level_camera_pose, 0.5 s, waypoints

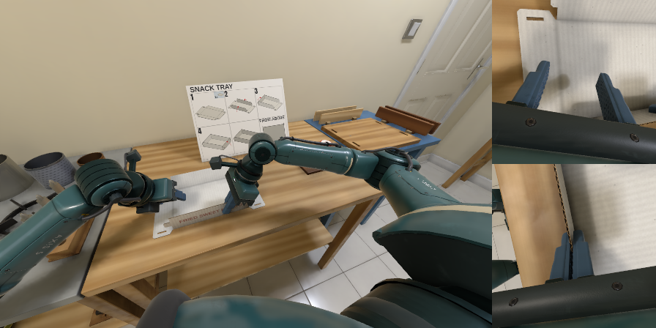R -56 393 292, -45 88 -15, -33 0 94, 1. L -215 368 307, 9 84 53, 99 -15 7, 58. Base. Camera 420, 0 62 79, 100 0 0
R486598323455588485467500594001 L446592327509584553599485507058 B500500500

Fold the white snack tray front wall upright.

R486596323455588485467500594000 L437596322502586552592479532061
